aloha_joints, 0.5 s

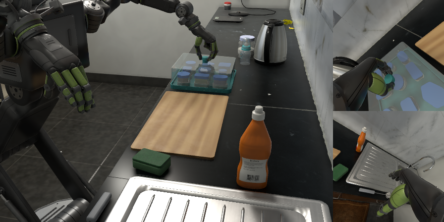R joints 76 67 -40 114 74 -98 37, 451 -329 290, 0 0 -100, 100 0 0, 96, tips 15 -12 123, 21 106 124, 4 106 125, -13 107 122, -28 104 102. L joints 58 109 -73 99 95 -40 6, 349 596 108, -3 -2 -100, -97 -22 3, 21, tips 16 -30 124, 24 -64 124, 6 -68 125, -10 -43 56, -22 -42 51. Torso joints 389. Base. Camera 997 -847 602, -46 78 -43, 87 50 -1
[1.012, 1.903, -1.265, 1.734, 1.663, -0.704, 0.097, 0.22, 0.016, -0.030, 0.124, 0.024, -0.064, 0.124, 0.006, -0.068, 0.125, -0.010, -0.043, 0.056, -0.022, -0.042, 0.051, 1.331, 1.169, -0.696, 1.986, 1.300, -1.719, 0.654, 1.00, 0.015, -0.012, 0.123, 0.021, 0.106, 0.124, 0.004, 0.106, 0.125, -0.013, 0.107, 0.122, -0.028, 0.104, 0.102, 0.389, 0.000, 0.000, 0.000]

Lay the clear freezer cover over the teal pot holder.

[1.006, 1.886, -1.276, 1.710, 1.662, -0.688, 0.085, 0.07, 0.018, -0.061, 0.110, 0.022, -0.051, 0.120, 0.005, -0.049, 0.117, -0.010, -0.043, 0.056, -0.021, -0.041, 0.051, 1.331, 1.169, -0.696, 1.986, 1.300, -1.719, 0.654, 1.00, 0.015, -0.012, 0.123, 0.021, 0.106, 0.124, 0.004, 0.106, 0.125, -0.013, 0.107, 0.122, -0.028, 0.104, 0.102, 0.389, 0.000, 0.000, 0.000]
